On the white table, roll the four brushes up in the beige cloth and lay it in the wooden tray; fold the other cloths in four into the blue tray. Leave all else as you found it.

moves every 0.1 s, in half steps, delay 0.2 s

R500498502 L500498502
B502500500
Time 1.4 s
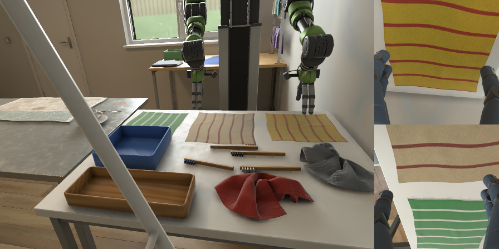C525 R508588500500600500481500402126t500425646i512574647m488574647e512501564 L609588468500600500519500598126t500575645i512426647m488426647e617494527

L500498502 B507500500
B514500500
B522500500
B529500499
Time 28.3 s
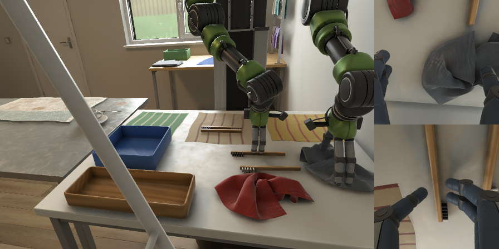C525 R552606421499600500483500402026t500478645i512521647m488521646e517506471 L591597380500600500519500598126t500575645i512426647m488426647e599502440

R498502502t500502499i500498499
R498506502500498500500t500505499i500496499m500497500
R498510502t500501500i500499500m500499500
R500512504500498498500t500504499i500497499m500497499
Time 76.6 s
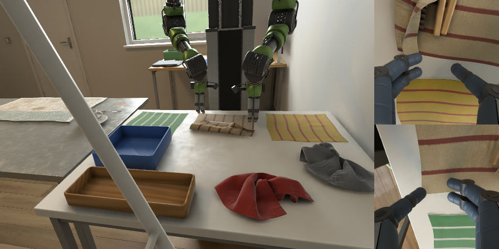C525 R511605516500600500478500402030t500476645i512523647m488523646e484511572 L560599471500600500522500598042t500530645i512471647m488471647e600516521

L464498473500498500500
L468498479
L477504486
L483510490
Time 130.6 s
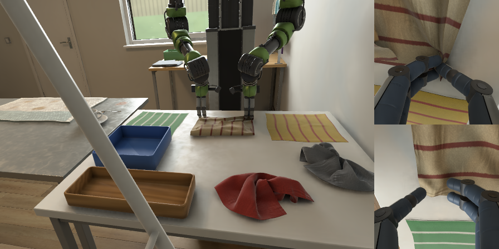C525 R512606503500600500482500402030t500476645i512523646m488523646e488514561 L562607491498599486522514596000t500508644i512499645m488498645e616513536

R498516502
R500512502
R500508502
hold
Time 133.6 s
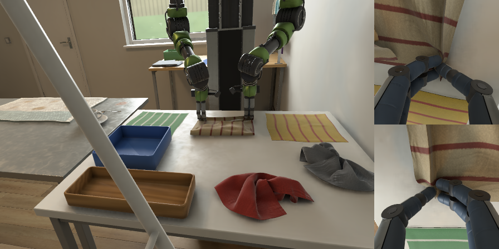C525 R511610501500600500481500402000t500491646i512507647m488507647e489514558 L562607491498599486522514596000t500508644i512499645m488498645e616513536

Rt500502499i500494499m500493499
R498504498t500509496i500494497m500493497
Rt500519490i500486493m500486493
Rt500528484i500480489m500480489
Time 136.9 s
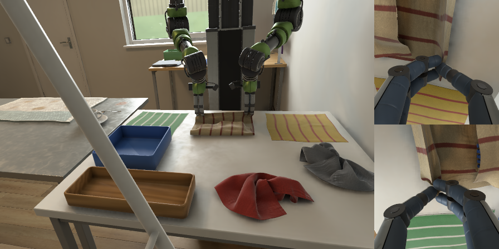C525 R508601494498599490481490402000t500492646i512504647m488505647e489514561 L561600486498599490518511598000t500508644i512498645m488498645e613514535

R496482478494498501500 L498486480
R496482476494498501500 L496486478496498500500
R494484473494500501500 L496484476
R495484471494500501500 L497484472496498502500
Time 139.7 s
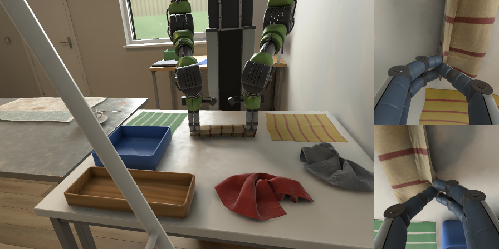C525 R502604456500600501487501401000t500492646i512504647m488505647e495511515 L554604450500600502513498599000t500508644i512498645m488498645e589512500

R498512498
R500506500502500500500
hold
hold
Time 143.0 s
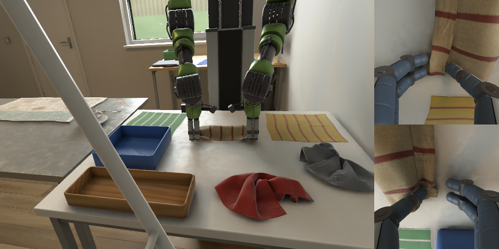C525 R502609453501600505487505401026t500478645i512521646m488521647e495508507 L554608447501600505513495599026t500522645i512479646m488479647e586510493

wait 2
R500500498 L500500498
R501500494498500500500 L499502494498500500500
R499500490 L497502488
R499500488498500502500 L495502486498500502500
R497500486498500502500 L496500484498500502500
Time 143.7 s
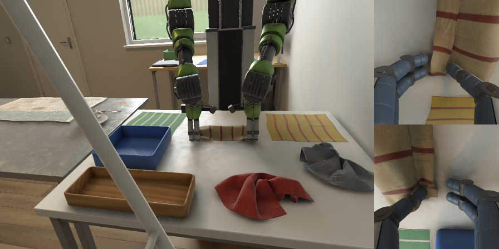C525 R502609452501600504487504401026t500478645i512521646m488521647e495508506 L554609446501600505513495599026t500522645i512479646m488479647e585509492

R498500484 L496500482
R498500482496500500500 L496500480496500500500
R498498482 L494498477
R498498482 L496498478
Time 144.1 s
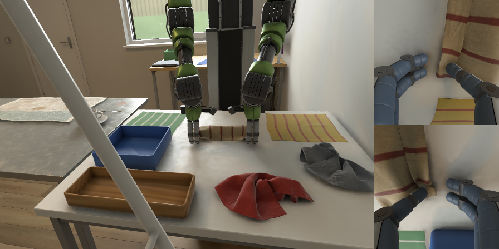C525 R501609449500600503487503401026t500478645i512521646m488521647e495506502 L553609443500600503513497599026t500522645i512479646m488479647e584508489

R496498482498500500500 L496498478
R496498480 L496498478498500502500
R496498482498500502500 L496498478
R498498482 L496498480
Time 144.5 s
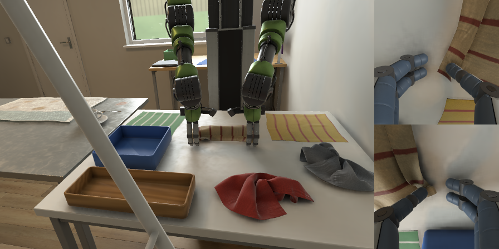C525 R500609446500600502487502401026t500478645i512521646m488521647e495504498 L552609439500600502513498599026t500522645i512479646m488479647e582505484

R498498484498500502500 L496498480498500500500
R498498484 L496498482
R495498486498500500500 L498498484496500500500
R497498488 L497498486
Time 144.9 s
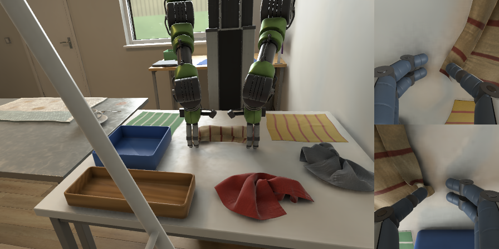C525 R500609442500600501487501401026t500478645i512521646m488521647e495501493 L551609435500600501513499599026t500522645i512479646m488479647e580502479

R497498492498500500500 L499498490
R499496494 L499498494
L500496496
hold
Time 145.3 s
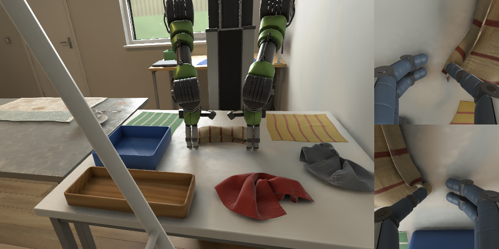C525 R499609440500600500487500401026t500478645i512521646m488521647e495499490 L551609432500600500513500599026t500522645i512479646m488479647e579501477

hold
hold
hold
hold
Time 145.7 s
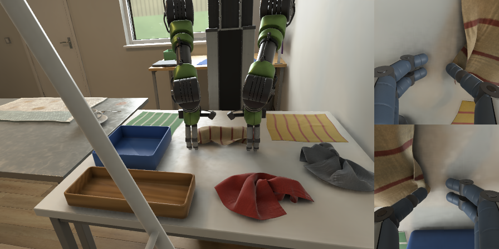C525 R499609440500600500487500401026t500478645i512521646m488521647e495499490 L551609432500600500513500599026t500522645i512479646m488479647e579500476

R502498504 L500498504
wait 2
R500496504
R500492504 L502492502
R500484504498500500500 L504482502496500502500
R502476504 L506472503494500501500
R504470504496500502500 L508466505492502503500
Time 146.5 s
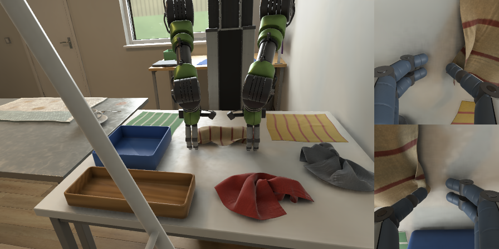C525 R499609440500600500487500401026t500478645i512521646m488521647e495500492 L551609432500600500513500599026t500522645i512479646m488479647e579502478

R505468507496500502500 L510462503490502503500
R505470507494500501500 L512460503490500503500
R507472507t500491500i500509500m500509500 L516460501488500503500
R511478509496500500500t500483500i500517500m500517500 L520462504486500501500
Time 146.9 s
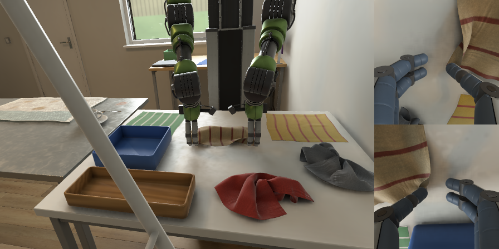C525 R500604440499600498487498401026t500478645i512521646m488521647e495505500 L552603432498600495514505599026t500522645i512479646m488479647e585508488

R517480512496498500500i500515500 L526464506486502501500
R522484518 L531464511484502502500
R528484521496498502500 L539464516484504502500
R532486527496500502500 L544464520484504502500
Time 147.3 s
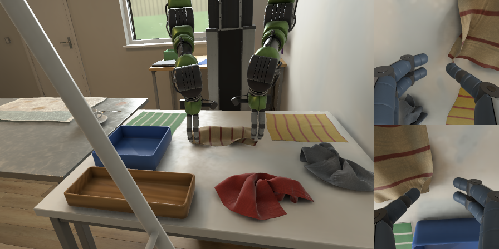C525 R502600442499600495487495401056t500463645i512536646m488536647e495508506 L555597432497599487514513598026t500522645i512479646m488479647e590512498

R537486530 L550466523484504502500
R541488534496500500500 L554468525482502502500
R545488536496500500500 L554468529482502502500
R545490538496500500500 L553470531482502502500
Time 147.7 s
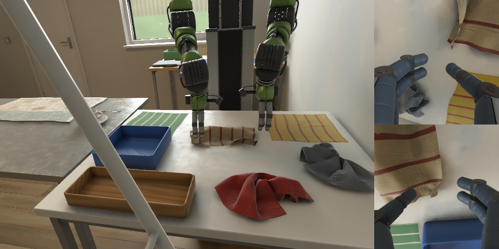C525 R508598446498600493487493401059t500461645i512538646m488538646e497511513 L563591435495597478516523596026t500522645i512479646m488479647e596515511

R545492538496498500500 L551470533482502502500
R541494536 L549472533482502502500
R539496534 L545472532484502501500
R535500531500500500500 L541474532486502501500
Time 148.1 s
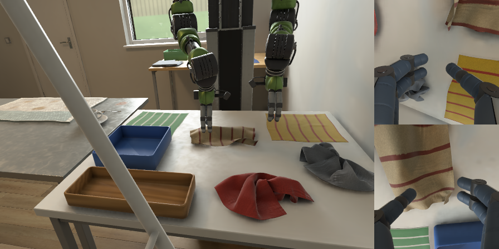C525 R515596452498600491488491401059t500461645i512538646m488538646e498513521 L572586440493594467517534593026t500522645i512479646m488479647e602516524

R531502529502500500500 L539476534488500501500
R529504529504500498500 L537478536488500501500
R527504529506500499500 L533480535490500501500
R526506526 L531482535490500501500
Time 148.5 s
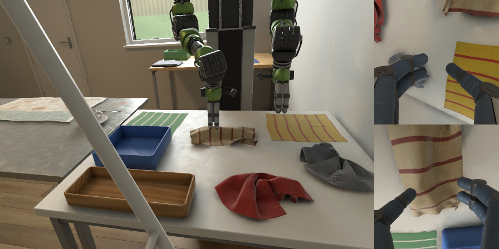C525 R521596457498600491488491401059t500461645i512538646m488538646e498513524 L579581445492591460517541590026t500522645i512479646m488479647e605514536

R524508526504500498500 L529484535492500501500
R522508524504500498500 L525486532492500501500
R520508522504500498500 L523486530492500501500
R516508518504500498500 L520488526492500501500
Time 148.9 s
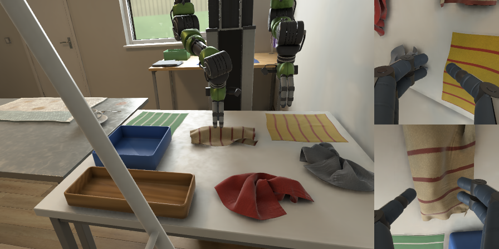C525 R526598461499600494488494401059t500461645i512538646m488538646e499514525 L585578451491589455517546587026t500522645i512479646m488479647e606513545

R513506513 L514490519
L507494513
R504500504
hold
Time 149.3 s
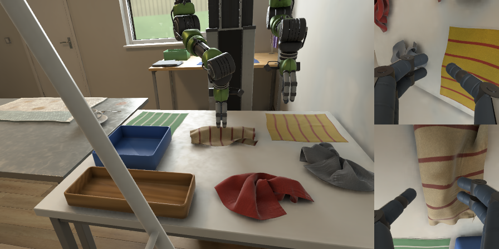C525 R529599464499600496488496401059t500461645i512538646m488538646e499514525 L588576454490587451516550585026t500522645i512479646m488479647e607511551

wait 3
L500500502
R498500502
R498500500
hold
hold
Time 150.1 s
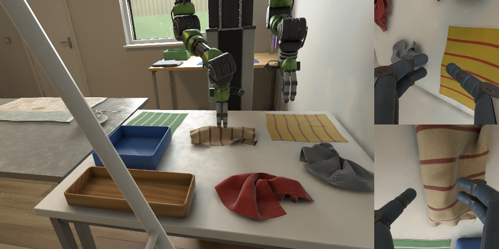C525 R529599464499600496488496401059t500461645i512538646m488538646e499514525 L588576455490587451516550585026t500522645i512479646m488479647e607511551

hold
R500504502t500497500i500503500m500503500
R500508502
R500514502502500500500i500503500
R498518500
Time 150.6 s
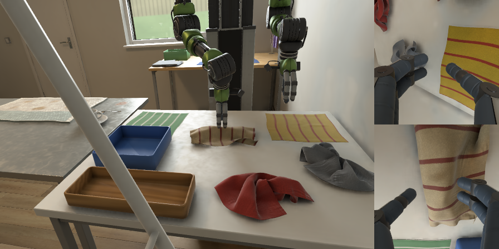C525 R529600464499600496488496401062t500460645i512539646m488539646e500513525 L588576455490587451516550585026t500522645i512479646m488479647e607511551

R498520500
R498522500
R500522500
R500522500 L498500502
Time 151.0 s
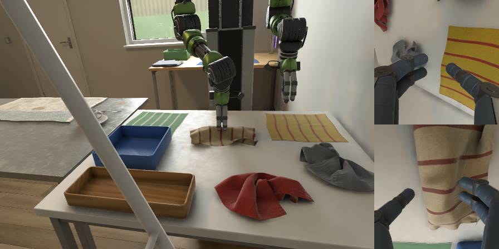C525 R529603464499600497488497401065t500458645i512541646m488540646e500513522 L588576455490587451516550585026t500522645i512479646m488479647e607511551

R500522500502500500500
R498522500
R498518500
R500514500
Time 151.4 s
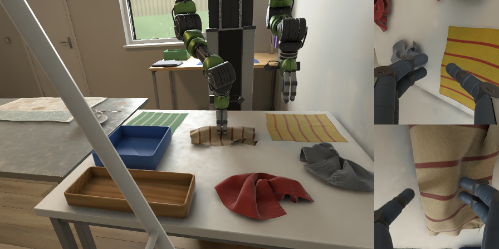C525 R529607463499600498488498401065t500458645i512541646m488540646e501512519 L588577455490587451516550585026t500522645i512479646m488479647e607511551

R500508502
hold
hold
hold
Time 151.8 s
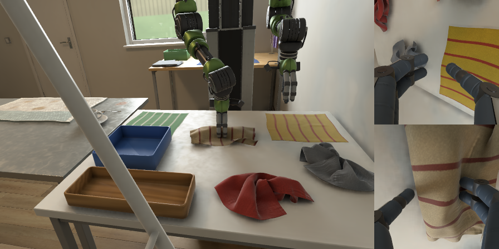C525 R529609463499600498488498401065t500458645i512541646m488540646e502512518 L588577455490587451516550585026t500522645i512479646m488479647e607511551

Rt500505500i500495500m500495500
hold
Rt500505500i500495500m500495500
Rt500505500i500495500m500495500
Rt500505500i500495500m500495500
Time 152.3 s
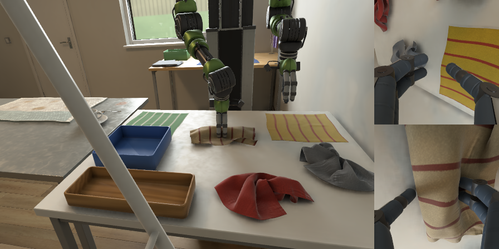C525 R528609463499600498488498401057t500462645i512537646m488537646e502512518 L588577455490587451516550585026t500522645i512479646m488479647e607511551

Rt500505500i500495500m500495500
Rt500505500i500495500m500495500
Rt500505500i500495500m500495500
Rt500505500i500495500m500495500
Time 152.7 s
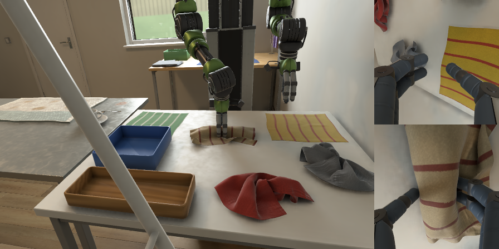C525 R528609463499600498488498401047t500468645i512532647m488532647e502512518 L588577455490587451516550585026t500522645i512479646m488479647e607511551

Rt500501500i500495500m500495500
Ri500495500m500494500
Ri500494500
Rt500501500i500494500m500494500
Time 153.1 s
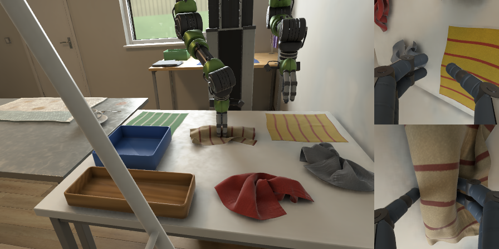C525 R529609463499600498488498401046t500467646i512530647m488530647e502512518 L588577455490587451516550585026t500522645i512479646m488479647e607511551

Ri500494499m500493499
Rt500501499i500493499m500493499
Ri500493499m500493499
Rt500501499m500493499
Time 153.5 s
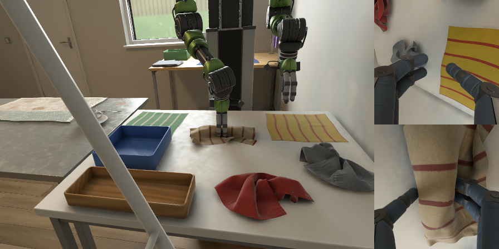C525 R528609463499600498488498401046t500465646i512528647m488528647e502512518 L588577455490587451516550585026t500522645i512479646m488479647e607511551

Rt500501500i500494499m500493499
Rt500501500i500494499m500493499
Rt500501500i500494499
Rt500501500i500494500m500493500
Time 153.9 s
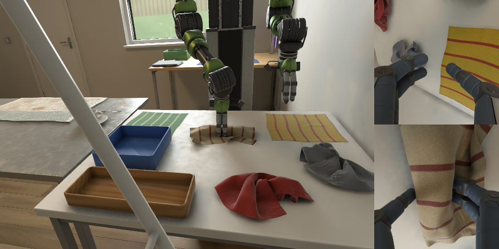C525 R528609463499600498488498401046t500462646i512525647m488525647e502512518 L588577455490587451516550585026t500522645i512479646m488479647e607511551

Rt500501500i500494500
Rt500501500i500493499m500493499
Rt500501500i500492499m500492499
Rt500500499m500492499
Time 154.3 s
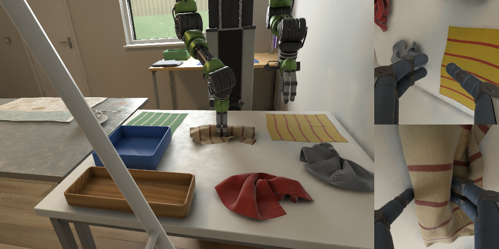C525 R528609463499600498488498401046t500459646i512522648m488522648e502512518 L588577455490587451516550585026t500522645i512479646m488479647e607511551

Ri500493499m500492499
Rt500501500i500492499m500497499
Rt500501500
Ri500492499m500499499
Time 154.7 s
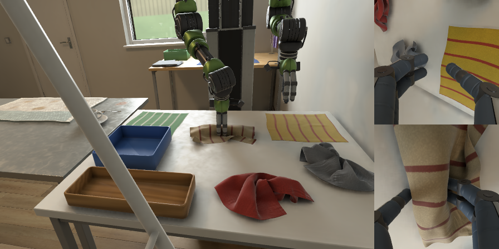C525 R528609463499600498488498401046t500455645i512518648m488518648e502512518 L588577455490587451516550585026t500522645i512479646m488479647e607511551

Rt500505500i500495498m500494498
Rt500512500i500491496m500490497
Rt500519498i500486494m500486495
Rt500520498m500485495
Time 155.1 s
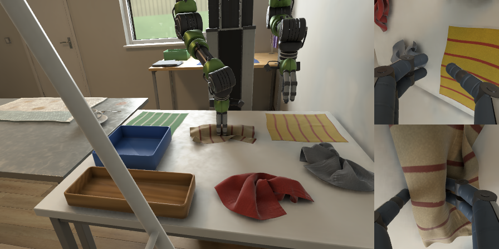C525 R528609463499600498488498401046t500454645i512517648m488517647e502512518 L588577455490587451516550585026t500522645i512479646m488479647e607511551

Rt500517498i500488496m500487496
Rt500513497i500490497m500489497
Ri500490498
Rt500513497i500490497m500490497
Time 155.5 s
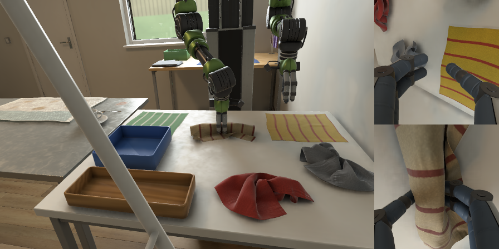C525 R528609463499600498488498401022t500468644i512507644m488506644e502512518 L588577455490587451516550585026t500522645i512479646m488479647e607511551

Rt500512498i500490497m500491497
Ri500490496m500491497
Rt500511498i500489496
Rt500512498i500488496m500490497
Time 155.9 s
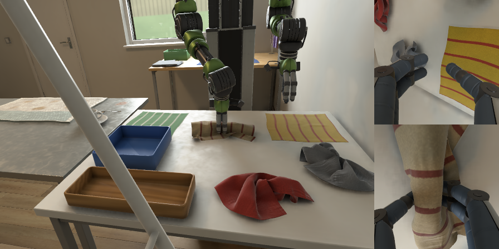C525 R528609463499600498488498401015t500471643i512505645m488503644e502512518 L588577455490587451516550585026t500522645i512479646m488479647e607511551

Rm500490496
Rt500513497i500488495m500489496
Ri500488495
Rt500509499i500492497m500493498
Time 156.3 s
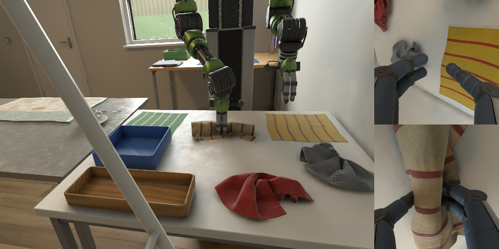C525 R528609463499600498488498401014t500471644i512503646m488501645e502512518 L588577455490587451516550585026t500522645i512479646m488479647e607511551

Rt500504500i500495498m500496499
Rt500507499i500493497m500495498
Rt500506499i500495498m500496499
hold
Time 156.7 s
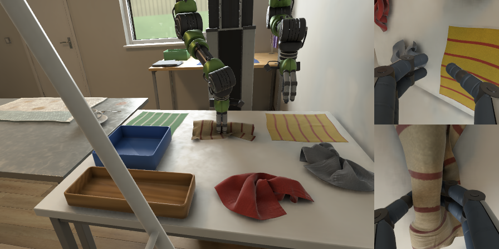C525 R528609463499600498488498401014t500470645i512502646m488501645e502512518 L588577455490587451516550585026t500522645i512479646m488479647e607511551

hold
Ri500495498
hold
hold
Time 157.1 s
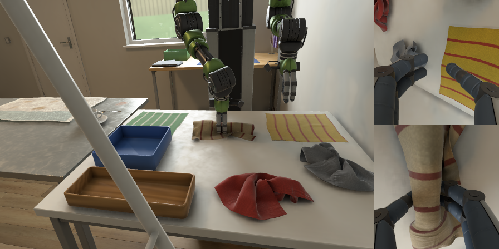C525 R528609463499600498488498401014t500470645i512502646m488501646e502512518 L588577455490587451516550585026t500522645i512479646m488479647e607511551

hold
hold
hold
R500492502498502500500
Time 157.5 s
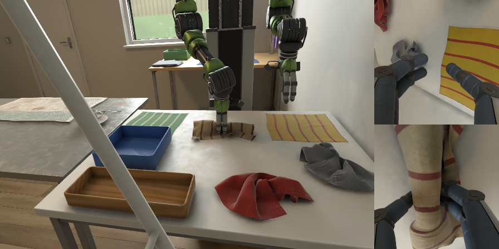C525 R528609463499600498488498401014t500470645i512502646m488501646e502512518 L588577455490587451516550585026t500522645i512479646m488479647e607511551

R500484502496502500500
R498476500494502501500
R498470498492502501500
R498466496490502501500
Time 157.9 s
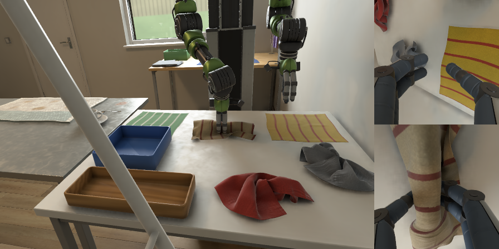C525 R528608463499600497487497401014t500470645i512502646m488501646e501512520 L588577455490587451516550585026t500522645i512479646m488479647e607511551

R496464496488502501500i500494498m500495498
R496464496488502501500t500508498i500493497m500494497
R494464495488502503500t500510498i500492497m500493497
R493464493486502503500t500512497i500491496m500492496
